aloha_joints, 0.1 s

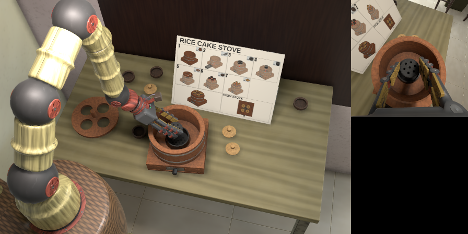R joints -8 34 28 115 -111 37 -15, 529 -88 942, 33 -52 -79, -76 -65 11, 54. Torso joints 387. Base. Camera -135 -641 2368, 41 34 -85, 53 -84 -8
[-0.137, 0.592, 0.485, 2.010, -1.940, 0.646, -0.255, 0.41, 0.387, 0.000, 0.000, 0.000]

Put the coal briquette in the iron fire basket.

[-0.132, 0.594, 0.484, 2.007, -1.941, 0.645, -0.259, 0.38, 0.387, 0.000, 0.000, 0.000]
